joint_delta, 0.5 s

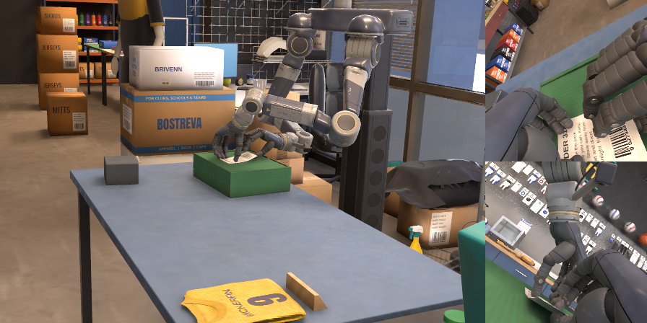R joints 29 18 -118 83 -80 -84 106, 415 47 911, 85 5 -53, 53 3 85, 21, tips 15 27 124, 21 63 125, 4 64 125, -12 64 122, -28 67 109. L joints 37 41 -69 86 61 -70 -39, 482 50 900, 0 -2 -100, -33 94 -2, 36, tips 15 -21 124, 21 -72 126, 4 -72 125, -13 -73 122, -27 -75 109. Torso joints 647. Base. Camera 1347 1957 1385, -42 -88 -23, -91 42 3

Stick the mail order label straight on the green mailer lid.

R504502491510503494493502t499499500i500501500m500500500r500500500l500500500 L503496498498499502494508t500508501i500500500m500499500r500500500l500500500 B500500500
